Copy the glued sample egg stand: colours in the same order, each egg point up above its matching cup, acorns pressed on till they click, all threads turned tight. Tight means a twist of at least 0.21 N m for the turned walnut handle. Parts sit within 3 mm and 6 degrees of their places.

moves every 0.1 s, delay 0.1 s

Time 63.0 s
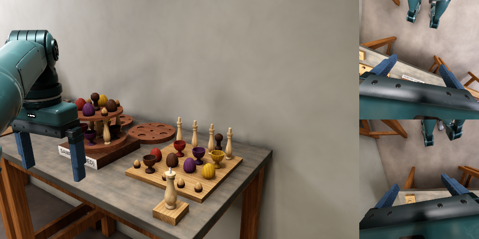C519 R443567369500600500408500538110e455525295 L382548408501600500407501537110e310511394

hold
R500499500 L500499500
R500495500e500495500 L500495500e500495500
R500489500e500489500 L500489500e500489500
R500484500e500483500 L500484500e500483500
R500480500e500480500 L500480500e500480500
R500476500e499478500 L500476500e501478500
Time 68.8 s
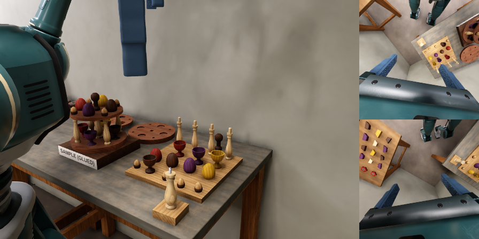C519 R489512329500600500484500599110e432471280 L490494402500600500483500599110e442457455

B506501490
hold
hold
hold
hold
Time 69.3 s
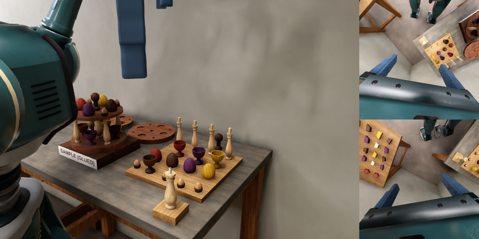C519 R489512327500600500487500599110e432471280 L492494400500600500486501599110e445457455

L501501501
L500507508
L500515516500499500500
L502524526500494500500
L503531533500489500496e500508534
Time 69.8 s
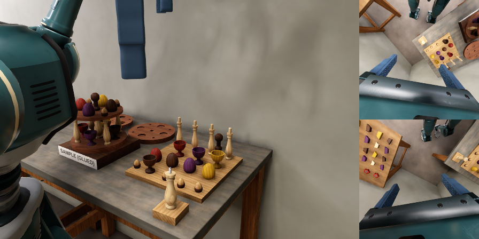C519 R489512327500600500487500599110e432471280 L493499404500600499484501599110e444458462

L503534535500485500500e501511537
L502533535500483500490e502514537
L502531533500482500500e499513532
L502530531500481500494e499512529
L502529530500481500500e499513527
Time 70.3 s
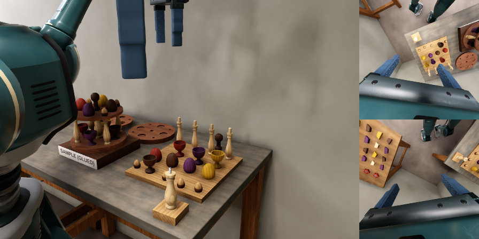C519 R489512328500600500487500599110e432471280 L494516423500600499456501590094e444464481

L502529529500481500493e501517527
L501528528500482500500e499516524
L502526527500482500494e498515522
L502526527501482500500e498516521
L502526527501482500494e499519522
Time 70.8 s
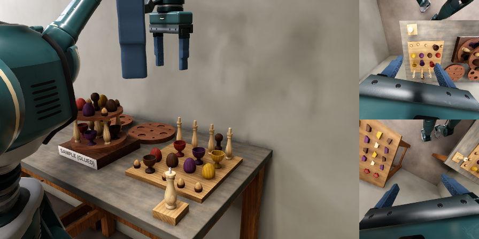C519 R489512327500600500487500599110e432471280 L495531438500600499428501569079e443473494

L501526527500481500500e498518521
L501525526500481500494e496517519
L501526525500482500500e497519518
L502526525500482500495e498525521
L502526526500482500500e498529522
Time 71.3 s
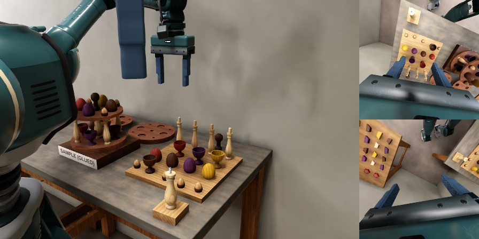C519 R489512327500600500487500599110e432471280 L496546452500600500409500540063e442484505

L502527526500481500500e497527519
L502527526501482500500e496526517
L501527526501482500500e493524516
L502528526500481500500e492523514
L502529526500481500500e492525514
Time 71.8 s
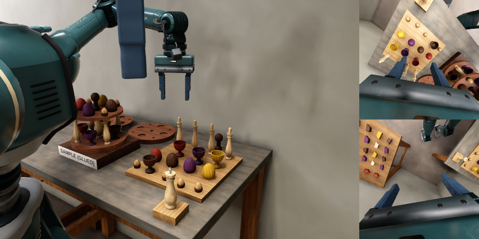C519 R489512327500600500487500599110e432471280 L497560466500600500400500507062e439498514

L502530527500482500500e492526513
L502531528500482500500e491526512
L502533528501482500500
L502535528501482499500
L502539528500482499500e492522507
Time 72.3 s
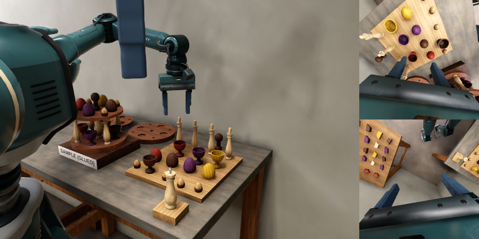C519 R489512328500600500487500599110e432471280 L498577481499600500404499473062e435510520

L501541528500483500500e494522506
L501539523500488500500
L501535515
L501528507
L500521502e503511500
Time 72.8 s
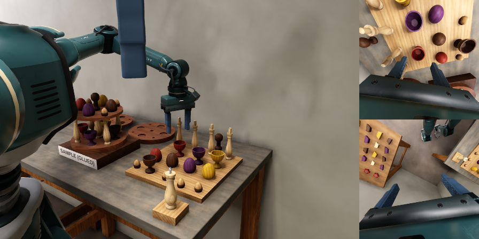C519 R489512327500600500487500599110e432471280 L498598493500600500412500453062e434519521

L500511500e502510500
hold
hold
hold
hold
L503506497
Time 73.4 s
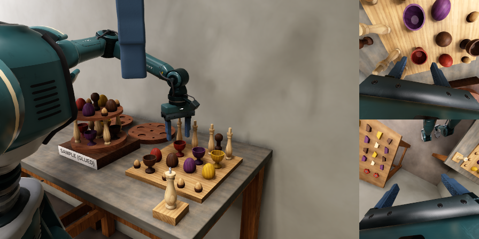C519 R489512327500600500487500599110e432471280 L499602493500600500412500453062e434521522

L505511494
L504514496
L501513499
L500508500
hold
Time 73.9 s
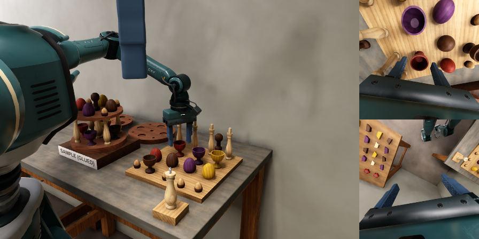C519 R490512327500600500487500599110e432471280 L500607492500600500412500453062e437522521

hold
L500500500500500500473
hold
hold
hold
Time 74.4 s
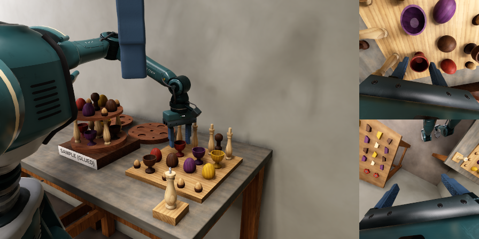C519 R489512327500600500487500599110e432471280 L500608492500600500412500453045e438523520

hold
hold
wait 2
L497491501
L492482504
L479480512
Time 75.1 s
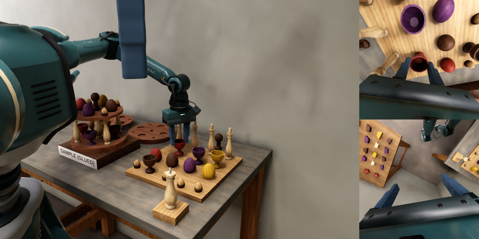C519 R490512327500600500487500599110e432471280 L499604492500600500412500453044e435522521

L466482522
L459484529
L459486533
L461489537
L463490540
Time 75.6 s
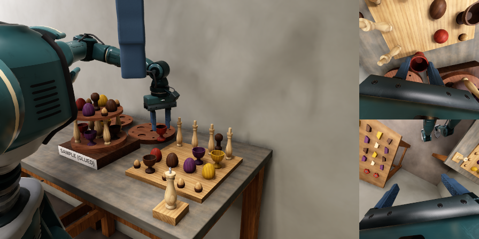C519 R489512327500600500487500599110e432471280 L479596508501600500412500453044e407526526

L466492543
L469493545501499501500e463514493
L472494547e469515492
L474496548
L478498550
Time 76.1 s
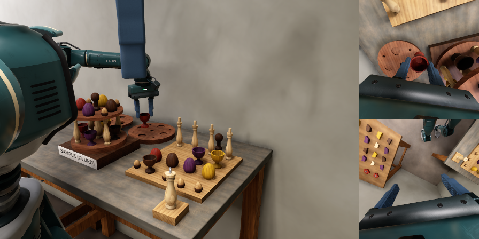C519 R489512327500600500487500599110e432470280 L462592532500600500412500453044e387533522

L482501552
L487505553
L490510551e509498503
L495517541
L499522528
